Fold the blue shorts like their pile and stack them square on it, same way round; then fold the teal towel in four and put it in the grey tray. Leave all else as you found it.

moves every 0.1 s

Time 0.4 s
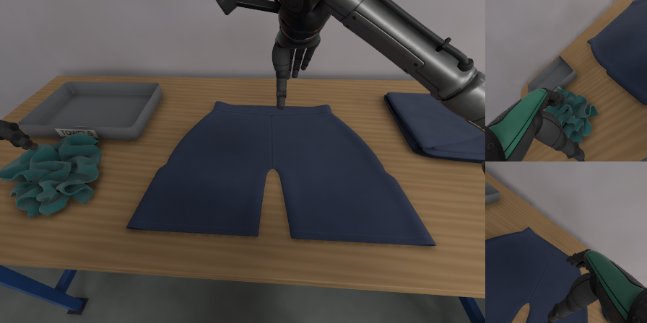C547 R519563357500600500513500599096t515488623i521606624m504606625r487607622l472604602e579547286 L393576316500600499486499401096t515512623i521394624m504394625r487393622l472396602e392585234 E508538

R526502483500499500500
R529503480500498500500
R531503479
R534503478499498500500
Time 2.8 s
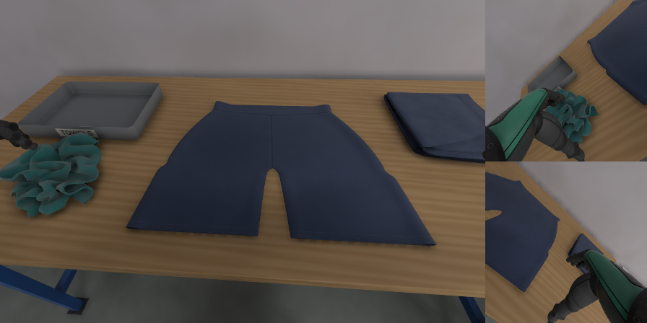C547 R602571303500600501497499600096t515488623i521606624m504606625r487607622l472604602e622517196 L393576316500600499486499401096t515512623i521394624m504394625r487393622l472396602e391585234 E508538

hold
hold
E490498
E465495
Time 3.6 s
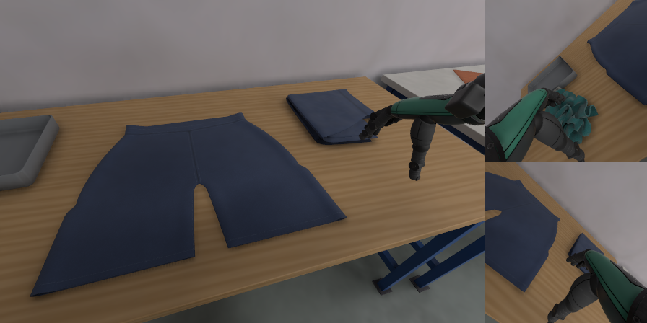C544 R565572336500600500458500591096t515488623i521606624m504606625r487607622l472604602e626518245 L368577267500600499525499403096t515512623i521394624m504394625r487393622l472396602e398586191 E485534

E433490
hold
hold
hold
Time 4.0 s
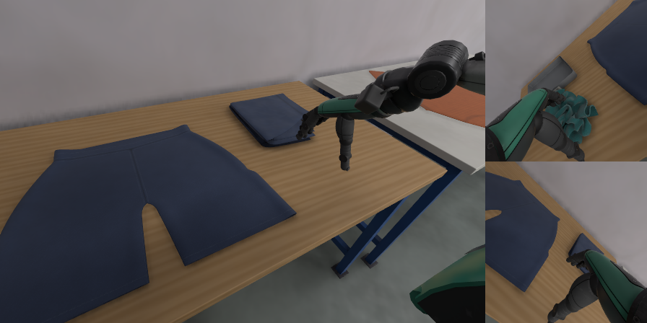C542 R546573345500600500443500582096t515488623i521606624m504606625r487607622l472604602e621519266 L363578244501600499541499409096t515512623i521394624m504394625r487393622l472396602e406586174 E475533

hold
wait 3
E510513
E530539
E555573
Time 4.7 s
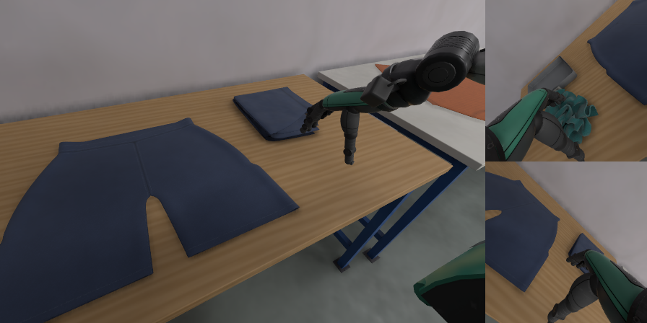C543 R548572345500600500445500583096t515488623i521606624m504606625r487607622l472604602e622519264 L363577246501600499540499408096t515512623i521394624m504394625r487393622l472396602e405586175 E476534

E574598
E580606
E570592
E546561
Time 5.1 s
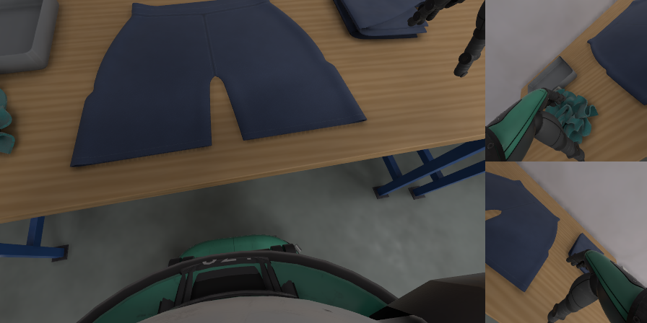C567 R579565331500600500471500596096t515488623i521606624m504606625r487607622l472604602e627511233 L374570291500600499512499401096t515512623i521394624m504394625r487393622l472396602e394579210 E493557

hold
hold
hold
hold
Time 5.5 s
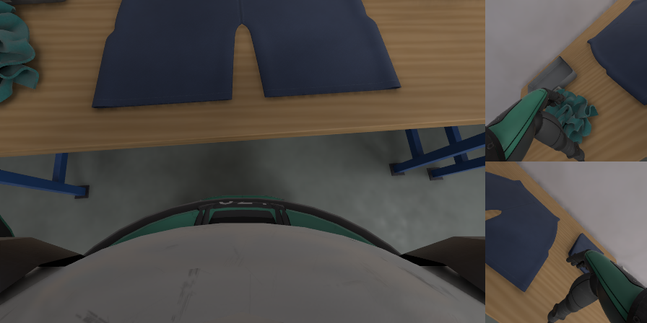C576 R590563324500600500483500598096t515488623i521606624m504606625r487607622l472604602e626509221 L382568308500600499500499400096t515512623i521394624m504394625r487393622l472396602e392577226 E500566

hold
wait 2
B503500508
B509501522
B515503538
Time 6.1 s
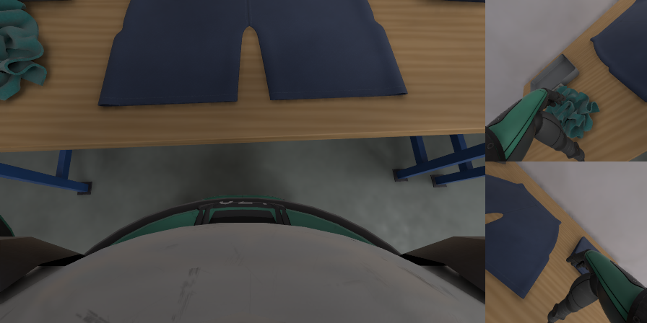C575 R590563324500600501483499598096t515488623i521606624m504606625r487607622l472604602e626509219 L382567308500600500500500400096t515512623i521394624m504394625r487393622l472396602e392577227 E500566

B520504551
B523505562
B525506567
B526506567
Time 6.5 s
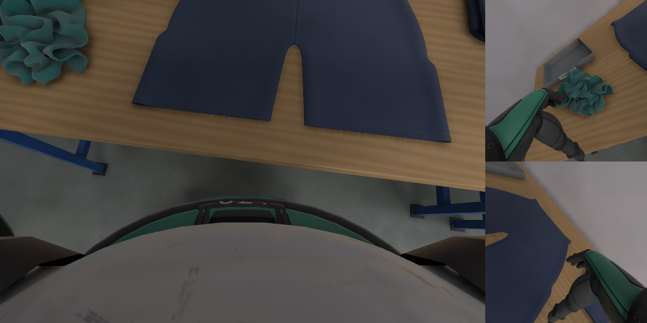C576 R590563324500600500483500598096t515488623i521606624m504606625r487607622l472604602e626509216 L382568308500600499500499400096t515512623i521394624m504394625r487393622l472396602e392577227 E500566

B524505562
B520504554
B515503541
B510501525
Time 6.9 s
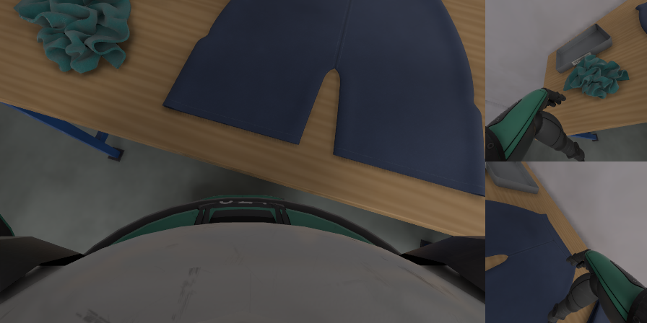C576 R590563324500600500483500598096t515488623i521606624m504606625r487607622l472604602e626509219 L382568308500600499500499400096t515512623i521394624m504394625r487393622l472396602e392577226 E500566

hold
hold
hold
hold
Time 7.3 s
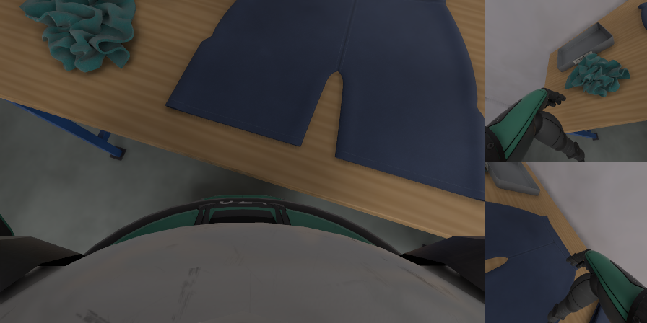C576 R590563324500600500483500598096t515488623i521606624m504606625r487607622l472604602e626509221 L382567308500600499500499400096t515512623i521394624m504394625r487393622l472396602e392577226 E500566

hold
hold
hold
hold
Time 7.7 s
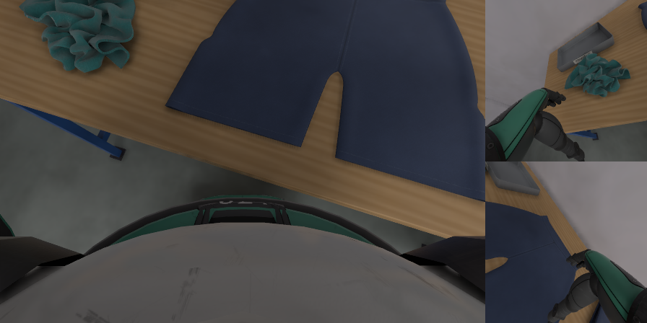C576 R590563324500600500483500598096t515488623i521606624m504606625r487607622l472604602e626509221 L382568308500600499500499400096t515512623i521394624m504394625r487393622l472396602e392577226 E500566

E497495
E484475
E466449
E454431
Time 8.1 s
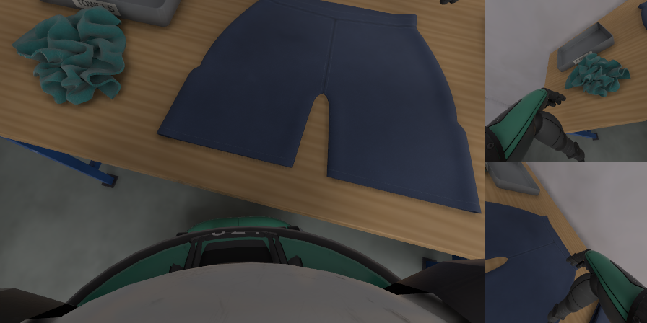C569 R583564329500600500475500597096t515488623i521606624m504606625r487607622l472604602e627511229 L377569296500600499508499400096t515512623i521394624m504394625r487393622l472396602e393578215 E495559

E457435
E472457
hold
hold
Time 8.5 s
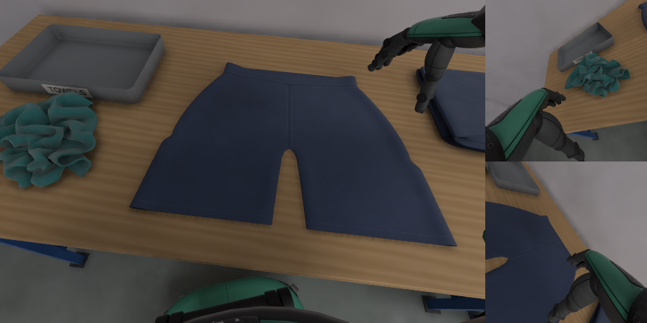C558 R571567335500600500463500593096t515488623i521606624m504606625r487607622l472604602e626514241 L370572277500600499520499402096t515512623i521394624m504394625r487393622l472396602e396581199 E488548

hold
hold
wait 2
R491500507500499500500t500502500i500499500r500499500l500499500 L509499501500503500500t500498500i500501500r500501500l500501500e498496494
R482500515t500507502i500497501m500498500r500497500l500498501 L519499503500507500500t500493502i500503501m500502500r500503500l500502501e497493490
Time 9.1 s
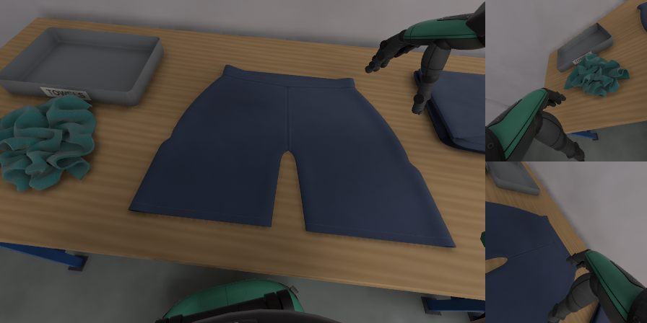C557 R569567336500600500463500593096t515488623i521605624m504606625r487607622l472604602e627515244 L371572277500600499519499402096t515512623i521395624m504394625r487393622l472396602e396581198 E488548

R477500520500498500500t500504501i500497501m500497500 L525499505500509500500t500496501i500503501m500503500e498495493
R476500522500498500500r500498500 L527499505500510500500r500502500
R473501523500498500500t500499500m500497500r500498500l500498501 L529499505500511500500t500501500m500503500r500502500l500502501
R472501525501497500500t500501500i500497500r500498500l501500500 L531499505500512499500t500499500i500503500r500503500l501500500
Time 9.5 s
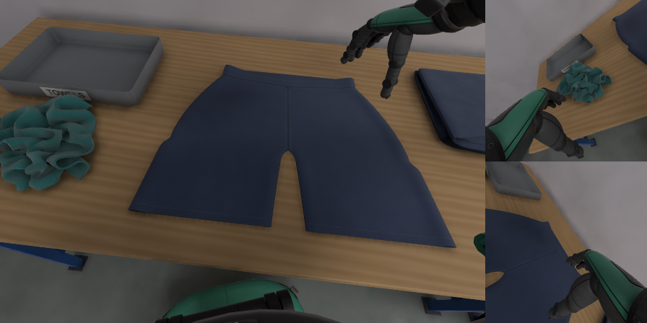C557 R558568345500600499460500592096t515492624i521602625m504603625r488603622l472602603e625529260 L383572279500600499504499400095t515508624i521398625m504397625r488397622l472398603e395580196 E488548

R471501526501497500500t500504501i500498501m500499500r500497500l500498501 L532500506500512499500t500497501i500502501m500501500r500503500l500502501
R470502526501497500500t500512502i500495501m500498500r500496500l500497502 L533501506500513500500t500488502i500505501m500502500r500504500l500503502
R469503526501497500500t500502500i500497500m500495500l500499501 L534501506500514500500t500497500i500503500m500505500l500501501
R468504527501497500500t500508501i500495501m500497500r500496500l500497502e472521536 L534502506500515499500t500491501i500505501m500503500r500504500l500504502
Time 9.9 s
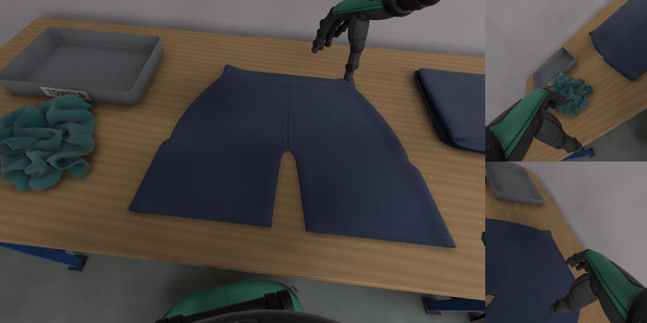C557 R545569356500600500456500590084t515500626i521597626m504600625r488599622l472600605e616546278 L397572282499600499484499401083t515500626i521403626m504400625r488401622l472400605e394579198 E488548

R468505527500497500500t500496499i500502499r500498500l501500500 L534503506500515499500t500505498i500498499r500502500l501500500
R468506526500496500500t500500499i500498499m500495500r500495500l500497502 L534504506501515499500t500500499i500502499m500505500r500505500l500503501
R469507526501496500500t500499499i500499499l500497502 L534505506501516499500t500501499i500501499l500502501
R470508525501496500500i500497499m500495500r500495500 L533505507500516500500t500497500i500503500m500505500r500505500l500504502
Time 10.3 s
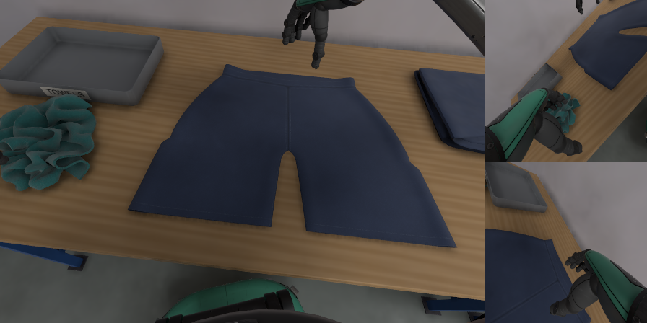C557 R533571366500600499451501587082t515499625i521596626m504596625r488595622l472598606e602551292 L410573284500600500465500406082t515501625i521404626m504404625r488405622l472402606e393578200 E488548

R471508525501496500500t500503500i500495500m500495500r500496500l500497501 L532506507500516500500t500496500i500505500m500505500r500504500l500505502
R472509525501496500500t500504500i500495500m500495500r500495500l500495502 L531508507500517499500t500496500m500505500r500505500l500503501
R473511523501497501500i500494500m500495500r500496500l500496501 L530510506500517499500t500496500i500504500m500505500r500504500l500503501
R475512522501497501500t500503500i500495500m500495500r500495500l500496501 L529510506501517500500t500496500i500504500m500505500r500505500l500505501
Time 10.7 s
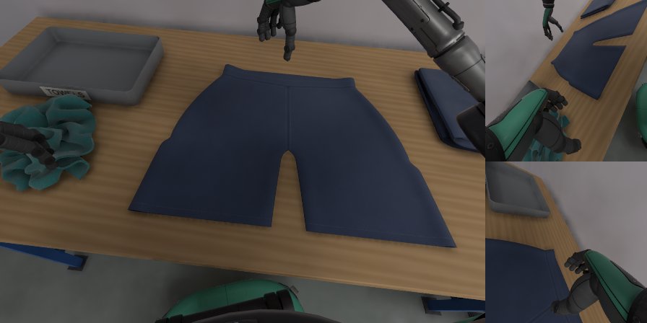C557 R519576378500600499446501584072t515503625i521590625m504589625r488589622l473590609e589554300 L426577287500600499440499420071t515496625i521410625m504411625r488411621l472407608e389575205 E488548

R477512520501496500500t500503500i500495500m500495500 L527510506501517500500t500496500i500505500m500504500
R478513519501496500500t500503500i500494500m500495500r500495500l499499499 L525512507500517499500t500496500m500505500r500505500l500507501
R480514519501496501500t500503500m500496500l499501499 L524513507500516499500t500496500i500505500m500504500
R481515517501496501500t500506500i500495500m500495500r500495500l499502499 L523513506501516499500t500496500i500505500m500505500r500505500l500505500
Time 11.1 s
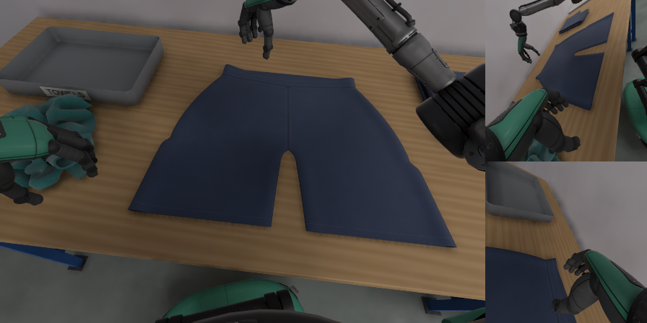C557 R509581386500600499441501580062t515506625i521583625m504584625r488584622l473583611e577554305 L437582290500600499422499438061t515492625i521415625m504416625r488416621l472415609e387573211 E488548

R483515515501497500500t500504500l499503498 L520514506501516500500t500496500i500505500
R485515514501497500500t500504500i500496500m500495500r500495500l499508498 L519515506500516500500t500496500i500505500m500505500r500505500l500504500
R487515512501497500500t500504500r500497500 L517515506500515499500t500496500i500504500r500503500
R488516511501497501500i500496500m500496500r500496500 L516515505500514499500t500496500i500505500m500504500r500504500l500504500
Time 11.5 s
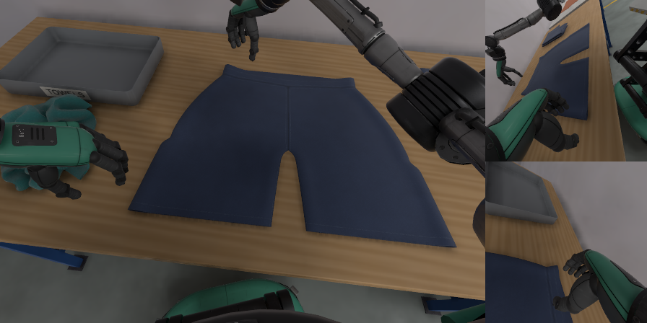C557 R502588392500600500437501577053t515511625i521579625m504578625r488579622l473588610e567554308 L445588293500600499409499459051t515487625i521421625m504422625r488421622l472419609e388574219 E488548

R489516510501497501500t500504500 L514515505500514500500t500496500m500503500
R490515508500497500500t500504500i500496500m500496500r500496500 L512515505501514500500t500496500i500504500m500504500r500504500l500503500
R491514507500497500500t500504500 L511515504501512500500t500496500l500502500
R492514506501497500500t500505500i500496500m500497500r500497500 L510514503500512500500t500490498i500506499m500503499r500503500l500503500
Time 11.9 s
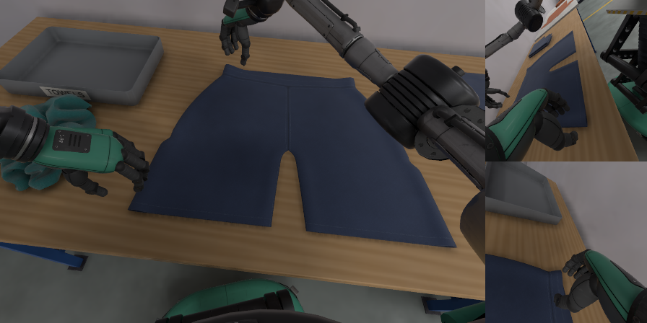C557 R498594395500600499433501575045t515515625i521575625m504575625r488575622l472590609e560554309 L450594294500600500403500476043t515483625i521425626m504425625r488425622l472423609e390578225 E488548

R494514505501498500500t500504500 L508513503500511500500t501478495i500512497m500506498
R495513504500498500500t500505500i500497500m500498500r500497500 L507513503500510499500t500497500i500502500m500503500r500503500l500503500
R496512503500498500500t500503499i500499500m500499500 L506512503500509499500t500500501i500501500
R497510502t500512498i500494499m500496499 L504510502500508500500t499509502i500495501
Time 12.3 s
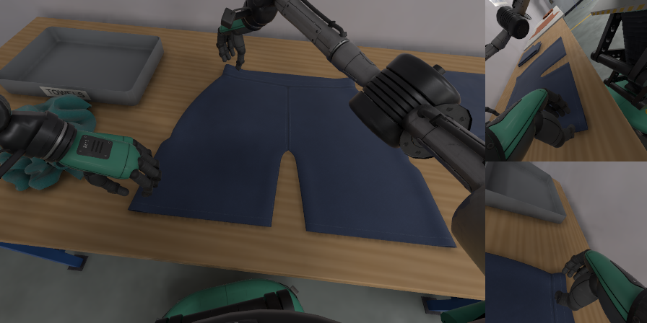C557 R495601398500600500430500572036t515521625i521571625m504572625r488572622l472590609e554554309 L454601296500600500400500493027t516473623i521431625m504430625r488428622l472426609e393580229 E488548

R499506501500499500500t500502500i500499500m500499500l500495500 L502506501i500498501
Rt500509498i500495499m500497499l500490500
Rt500496501i500503501m500501501l500487500
hold
